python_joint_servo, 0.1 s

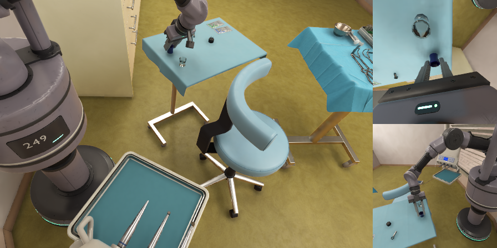R joints -75 66 64 19 69 44, 46 600 98, -52 10 -85, -18 -98 -1, 30. Torso joints 124. Camera 653 9 665, -36 48 -80, 70 70 11
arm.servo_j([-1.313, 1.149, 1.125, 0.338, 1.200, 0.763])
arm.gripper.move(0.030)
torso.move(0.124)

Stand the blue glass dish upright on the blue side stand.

arm.servo_j([-1.313, 1.159, 1.122, 0.343, 1.193, 0.759])
arm.gripper.move(0.020)
